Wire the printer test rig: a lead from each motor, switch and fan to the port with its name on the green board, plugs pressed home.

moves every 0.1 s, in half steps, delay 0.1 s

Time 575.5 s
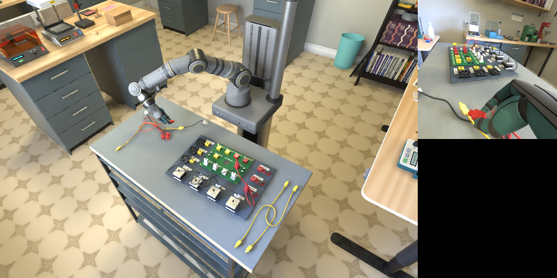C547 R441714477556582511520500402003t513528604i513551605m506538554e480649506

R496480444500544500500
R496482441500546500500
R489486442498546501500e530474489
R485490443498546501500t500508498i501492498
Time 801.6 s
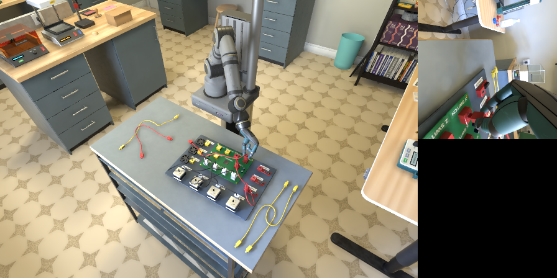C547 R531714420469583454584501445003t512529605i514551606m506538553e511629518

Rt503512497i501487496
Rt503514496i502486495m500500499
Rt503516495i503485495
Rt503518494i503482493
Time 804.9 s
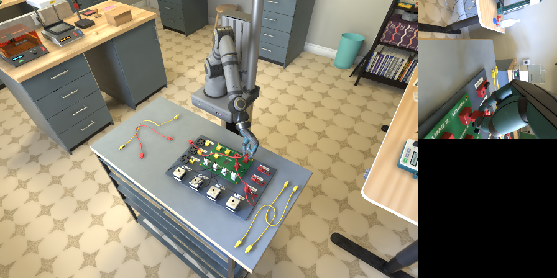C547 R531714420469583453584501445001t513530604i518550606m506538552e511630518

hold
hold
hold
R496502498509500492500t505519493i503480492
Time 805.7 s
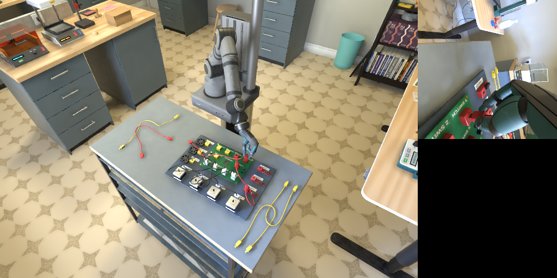C547 R531714419474588461584500445001t513530604i518551606m506537552e513631517

R495502497530500480500
R493502498530500480500
R493502498527500483500t505517494
R494502499520500489500
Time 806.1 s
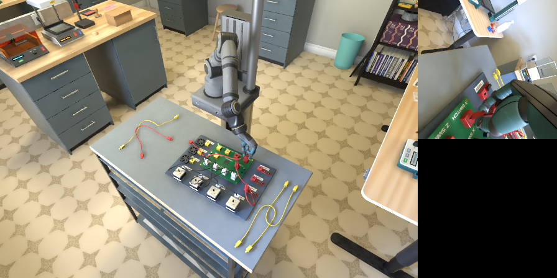C547 R530714419486597480584501445001t513530605i518551606m506537552e514635511

R496502501511500494500
Rt500518493i498481492
hold
hold
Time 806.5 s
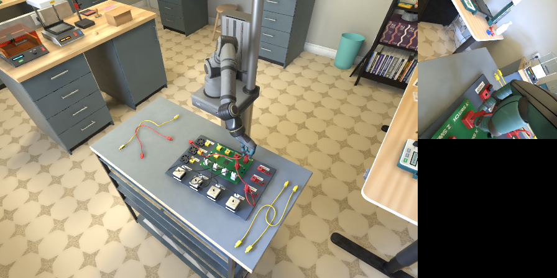C547 R530714419489598486584501445002t514530605i517551606m506537552e514636509

R498502501
Rt503519492i504479491
R498504501500496500500t503521492i504478491
R498506501500492500500t503521491i504478490
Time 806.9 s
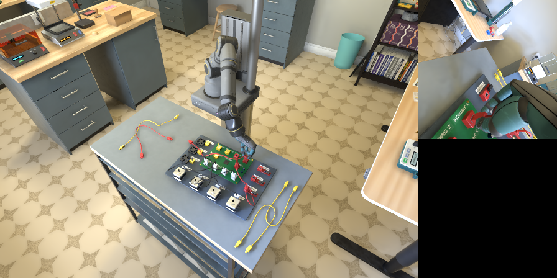C547 R530714419489598486584501445002t512530605i513551606m506537552e514636509

R497506500500490500500
R497508500502490499500t504521491
hold
R498510501
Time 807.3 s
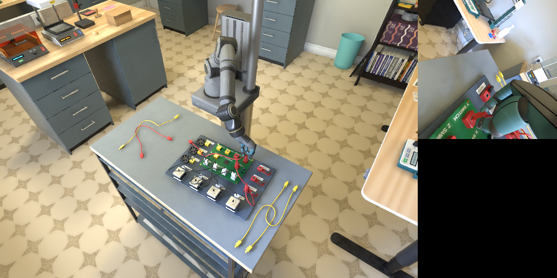C547 R530714419490598485586501450001t511530604i514551606m506537552e513637508

hold
hold
R497510500500494500500t505524490i504474488
R497510500500488500500t506529486i505470484
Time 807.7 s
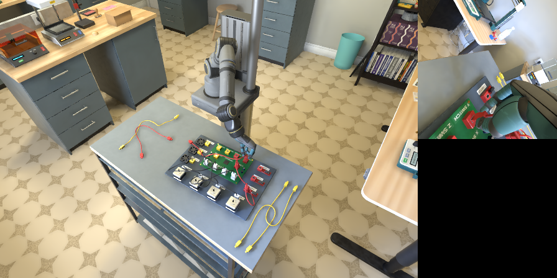C547 R530715419491598485587501451001t511530604i514551606m506537552e513637508

R496512501500484500500t506530485i506469483
R496514501500482500500e500512487
hold
R498516501
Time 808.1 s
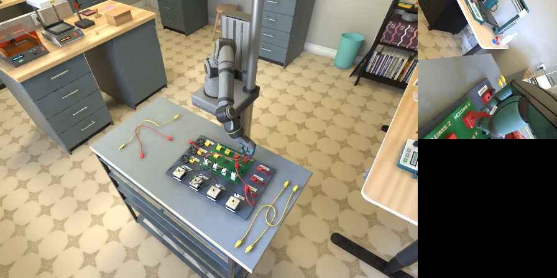C547 R530715419492598484591501458001t512531604i513551606m506537552e512638507

R498516501503498500500
hold
R497518500
hold
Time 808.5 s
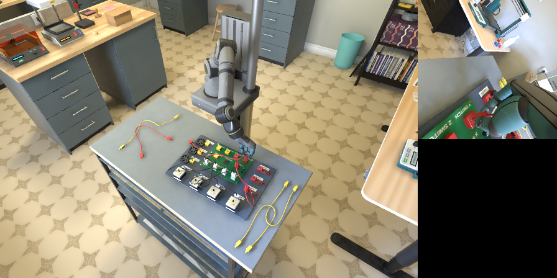C547 R530715419492598484592501460001t513530604i513551606m506537552e512638506

hold
hold
hold
hold
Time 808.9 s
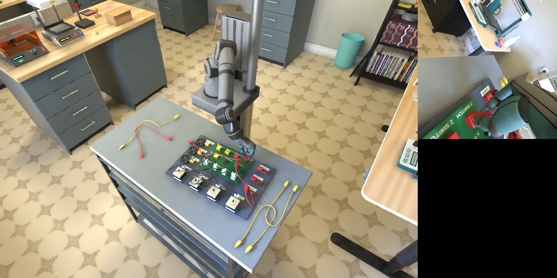C547 R530716419492598484592501460001t514530604i513551606m506538552e512639506

R497510500500506500500t503531484i507468482
R497512500500512500500t503532483i507467481
R497514500500516500500
R497514500501516502500
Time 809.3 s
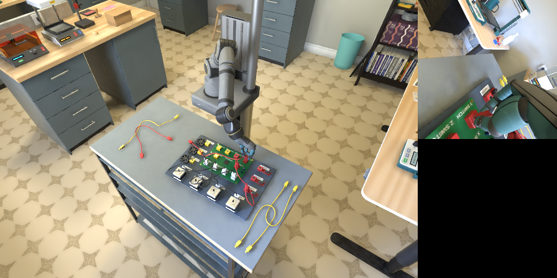C547 R530716419492598484590501456001t514531604i513551606m506538552e513638507

R497514500
hold
R497514500502502499500
hold
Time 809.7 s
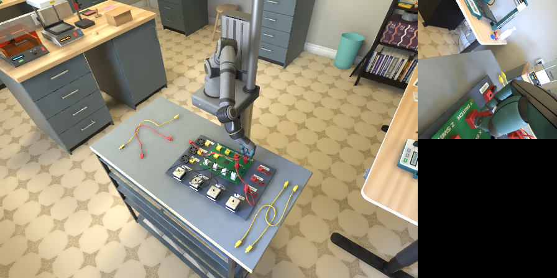C547 R530717419490598485587501451001t514531604i513551606m506538552e513638507

hold
R497512500
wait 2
R497514500501504502500t504534481i508466479
R497514500501508502500i508465479
R497516500500512500500
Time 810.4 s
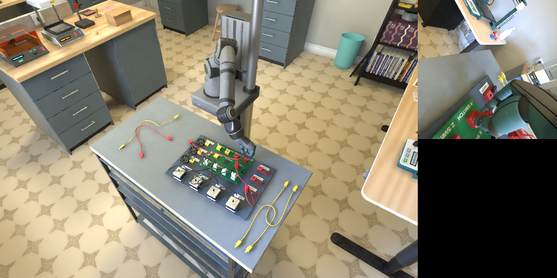C547 R530717419491598485587501450001t514531604i513551606m506538552e513638507

R497512500500512500500
hold
R496514498
hold
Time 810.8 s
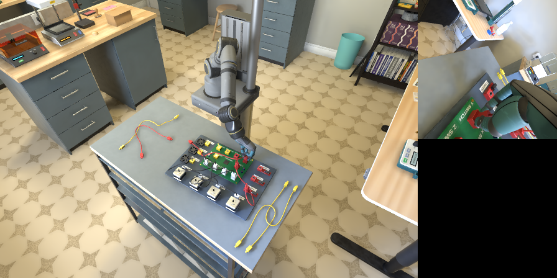C547 R530718419490598486584501445001t513530604i513550606m506538552e514637508

hold
hold
R499500498500500500500
hold
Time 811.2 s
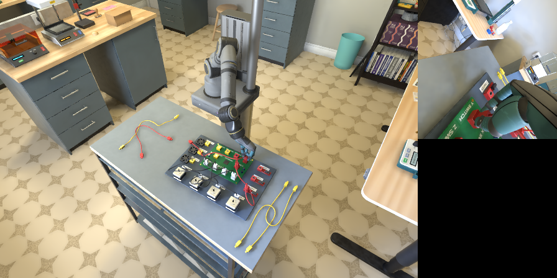C547 R530718419490598485583501445001t513530604i513550606m506537552e514637508

hold
hold
R497500500
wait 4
R497498500
hold
hold
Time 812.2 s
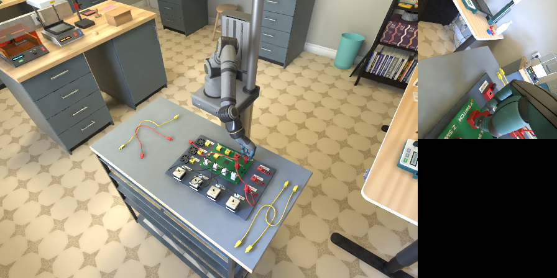C547 R530717419490598485583501445001t513530604i513550606m506537552e514637509

hold
Rt504533482i507468481m500500501
R498500501t502519492i504481491m500500502
Rt500498499i501501499m500499505
Rt499488500i500511500m500499506
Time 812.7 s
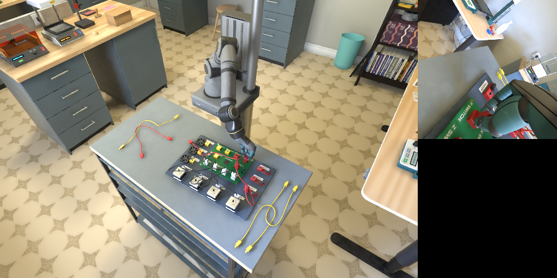C547 R530717419489598485583501445002t513529605i513550605m506537553e514637509

Rt499486500i500513500m500499506
Rt499487500i499513500m499500505
Rt500494500i500505500m499501507
Rt500499500i499500500m499501507
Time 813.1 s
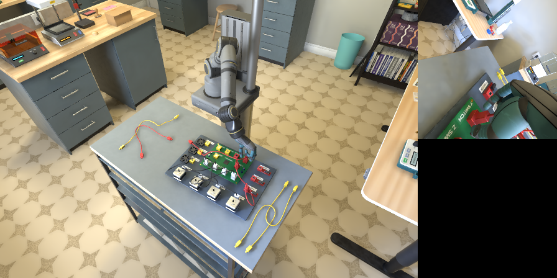C547 R530717419489598485583501445022t512516604i513564605m505536560e514637509

R497500500i500498500m500501506
R497504500
R497502500
R498488501m500501502
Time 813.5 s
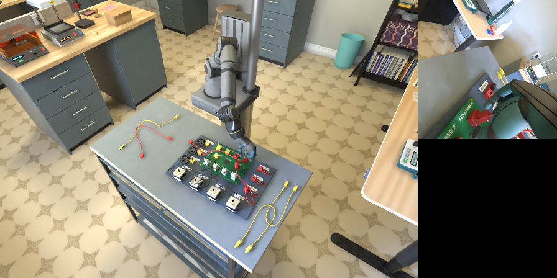C547 R530718419490598485583501445020t513516604i513562605m505536565e514637509

R501466504
R504438507m500501501
R501420514503498500500m500501499
R492412522506494501500m500500497
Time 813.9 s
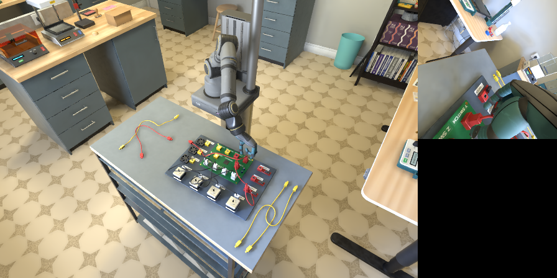C547 R531711420490598485583501445021t513517604i513562605m505537566e514635511

R474422531508486501500
R450442540513476503500
R430464550517468505500m500499498
R415484557519462505500
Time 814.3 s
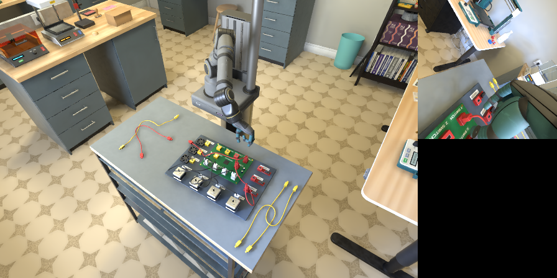C547 R526698426490599490588504453020t513517604i513562605m505537563e511631516

R410496561519460508500e478500495
R410506563518458509500
R409514566514458511500
R407516566513458513500
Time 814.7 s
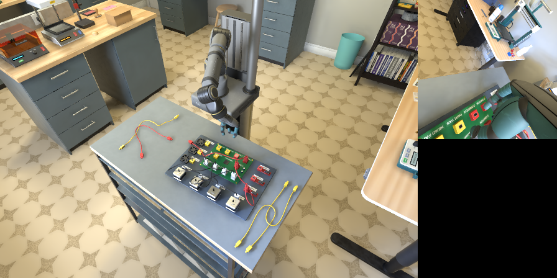C547 R511698437486599497596513477020t513516604i513562605m505536562e507630516

R407518566511458514500
R408518565507456515500
R416518561506460513500
R432514550503468510500
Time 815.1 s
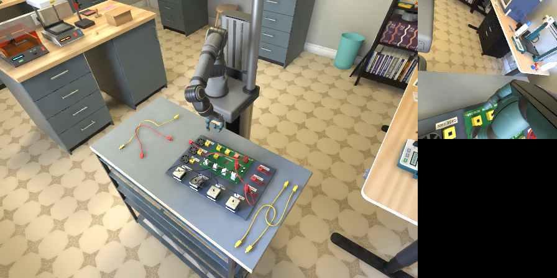C547 R494701448479598498598521503020t513516604i513562605m505536562e503629517

R454510535504478507500
R475504517501488504500
hold
hold
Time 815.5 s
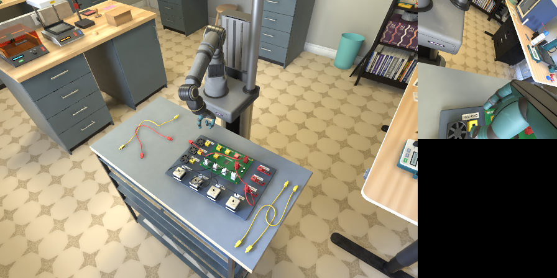C547 R486702454475597496595526516020t513516604i513562605m505536562e501628518

R498500501
hold
R496500501502498499500t500504500i500496500
R487502497505494496500t501507499i501494499
R478506492509488492500t500501500i500499500
R464510488517480489500t500503500i500497500e488542440
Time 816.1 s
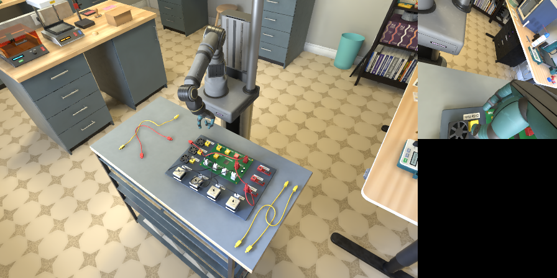C547 R486702454476597497595524518014t513520604i513558605m505536562e500629518

R455514485523472487500t501514496i502486496m500500498
R448516483525468487500t499500500i500499500m500501500
R448522483525466487500t501510498i501490498m500500499
R448534483527466488500t499493502i498507502m500500502
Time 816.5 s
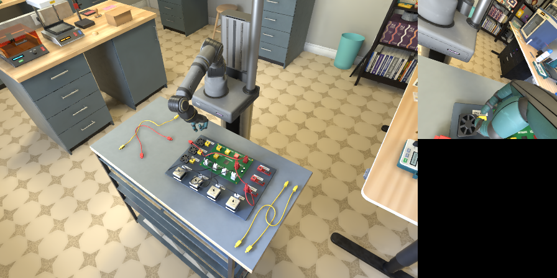C547 R477705451484598508591512539006t513526603i514553604m505537561e495641503

R455544485525468490500m500500501
R464548488521476494500
R477540493515484496500
R486524499t500499500i500501500
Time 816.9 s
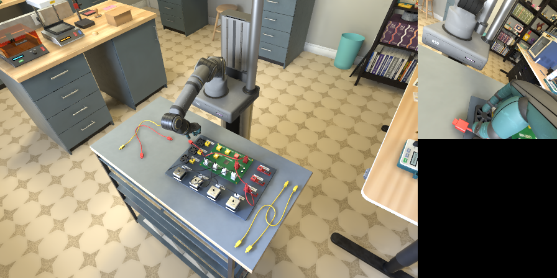C547 R471712449487597519585501553012t512522604i513557605m505537562e489654494

R494510499
hold
hold
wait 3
R497498503
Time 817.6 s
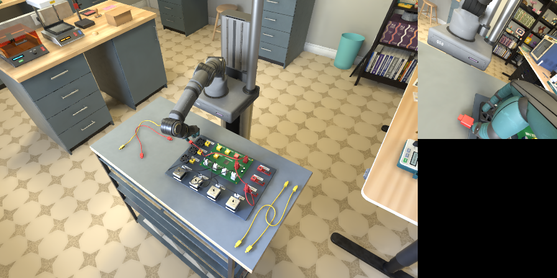C547 R470714449487597520583500555013t512521604i513557605m505537562e488659492

hold
hold
hold
R498506504505496503500
R497514505508494506500e496514493
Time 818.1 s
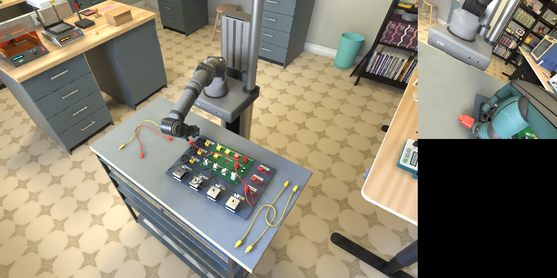C547 R470714449487597520583500555013t512521604i513557605m505537562e487659493

R497526505513492510500e489524493
R495532504513494510500e482526497
R495532504511496507500
R497528505
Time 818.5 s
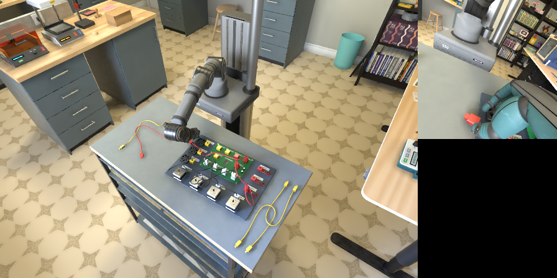C547 R469719450480594527581500559013t512521604i513557605m505537562e486662491

R498520504
R498514504
R498508501
hold
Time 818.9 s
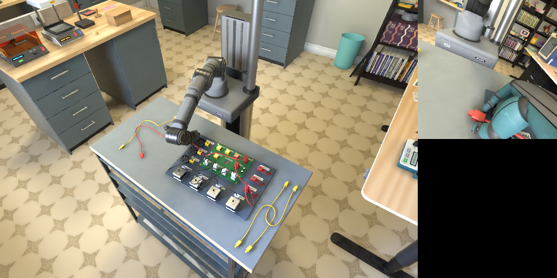C547 R469722450480594528581500559013t512521604i513557605m505537562e485664491

hold
Rt500503500i500498500
Rt500505500i500496500
hold
Rt500504500i500496500
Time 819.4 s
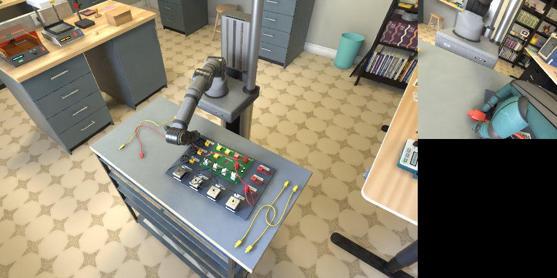C547 R469722450480594528581500559009t512524604i513556605m505537562e485664491

Rt500504500i500495500
Rt500504500i500495500
Rt500504500i500494500
Rt500501499i500497499
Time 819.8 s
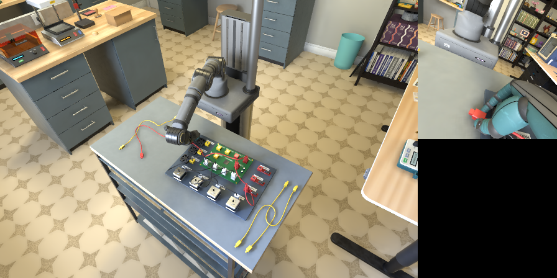C547 R469722450480594528581499559004t513528605i513553606m505537562e485664491

Rt501505498i501493497m500500499
Rt501510496i502488495m500500497
Rt501514495i502486495
R497494500i502488496m500500497
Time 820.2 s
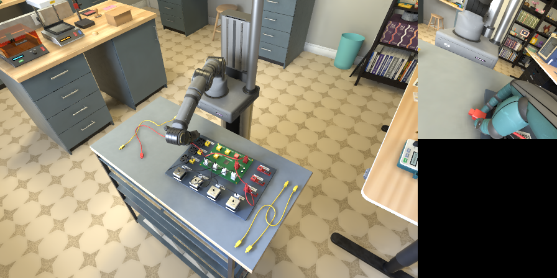C547 R469723450480594528581500559002t513529604i513551605m505537560e485664491

R500484500t501513496m500500497
R506468498t501510497i501490497e478486511
R512462498t501506498i501494498m500500497e463484518
R507470496498500501500t501505499i501495499e463490515
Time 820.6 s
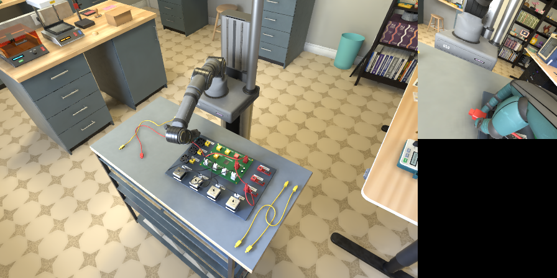C547 R470719450480594528581500559002t512529604i513551605m505537557e482663492

Rm500500497e481496508
R500496500
hold
hold
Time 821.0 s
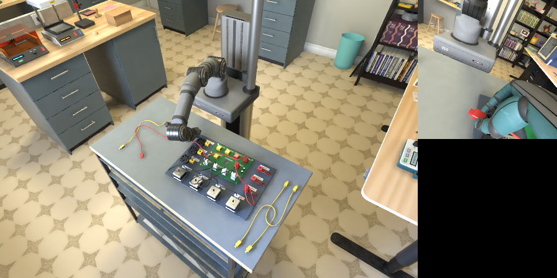C547 R470717449479594528581501559003t513529604i513552605m506537554e480662493

R503490497494502502500
R509480495487506503500
R517462489475510507500
R523450487468512511500
R526442481460514514500i501493498
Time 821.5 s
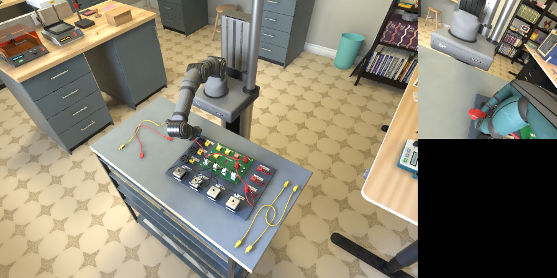C547 R472714448478595522582506557003t513529604i513552605m506537554e480657496

R529442482459514516500i501494498
R529442479459514516500
R529444479460514514500
R531448478460516512500
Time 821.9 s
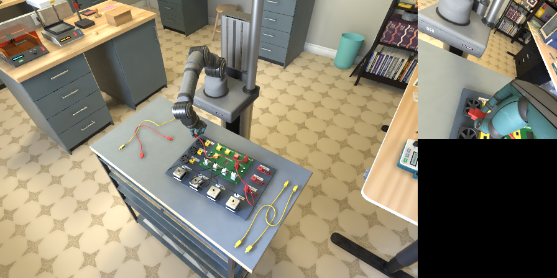C547 R477704444469595501585527545003t513528604i513551605m506537554e484641505

R532452476459516507500
R534456475459516507500
R535458474459516507500
R538466471458518506500
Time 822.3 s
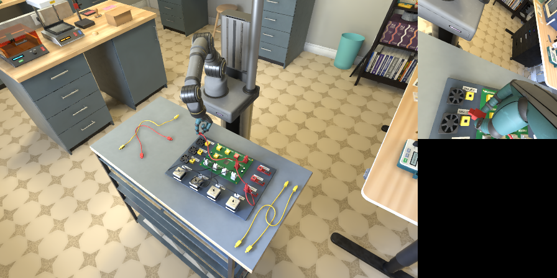C547 R482695439463591481586541528003t513529604i514551605m505537554e488632514

R540474467458520503500
R544484462459520500500t501506498
R548490458459522497500t501508498i500493498
R558496450461522493500t501509497i501491497m500501499
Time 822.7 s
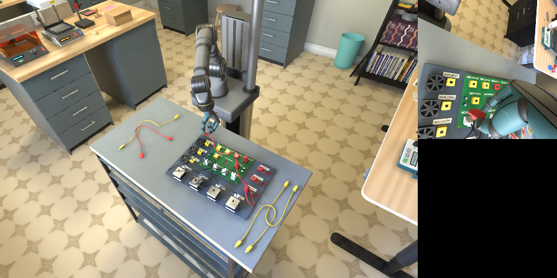C547 R489690433457583464587548507003t513529604i514551605m505537554e493627522

R563500444464526491500t501510497i501490497
R572502433467528485500t501511496i502489496
R579504426471528480500t501512496i502487496m500500499
R588504418476528473500
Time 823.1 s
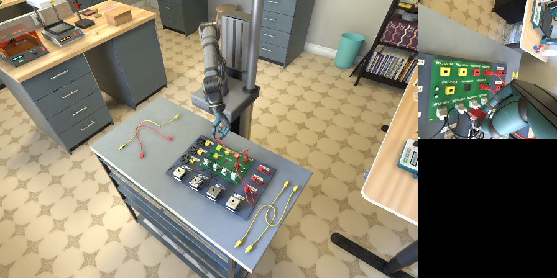C547 R502690421454575453589541479003t513529604i513551605m506538553e497627521

R591506413482530471500
R591510413483530467500
R588518415483528467500
R582540423482526468500
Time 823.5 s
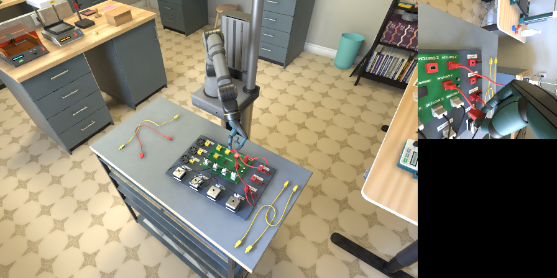C547 R519691406459578452589522459002t513529604i513551605m506538553e501633511

R571562432483522473500
R555582450485518479500
R536584465487512485500
R519572482
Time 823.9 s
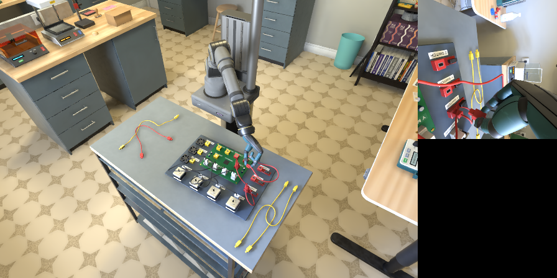C547 R531702394465579450584504446002t513529604i513551605m506538553e507641502

R506554492
R499530498t501510496i502490496
Rt500507498i501492498
R498502501t500505498i501494498m500500501
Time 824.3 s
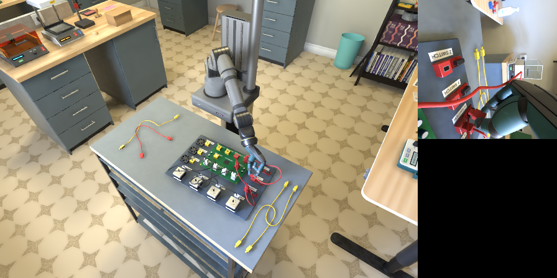C547 R533711392466579449583500445003t513529604i513551605m506538553e507644500

hold
Rt501506499
Rm500500501
hold
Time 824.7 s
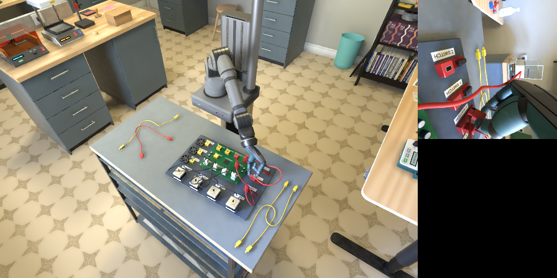C547 R533711392466579449584500445003t512528604i513551605m506538553e507644500

Rt501507498i501493498
R497506500499498496500
R497514500496496493500
R496520498496496493500t501507498i501492498
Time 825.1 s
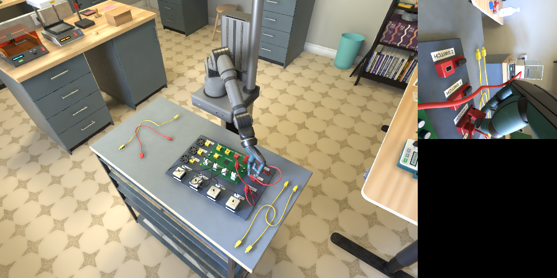C547 R533711392466579448584500445003t513529604i513551605m506537554e507644500

R497522500496498495500
R498522501
R498520504
R501510504
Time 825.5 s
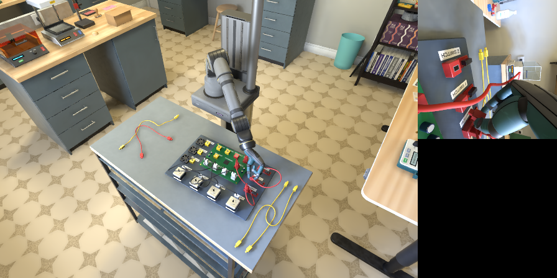C547 R533716392470579446585496447003t513529604i513551605m506537554e504646498

R504504507
R506498511
R504496512
R504496512
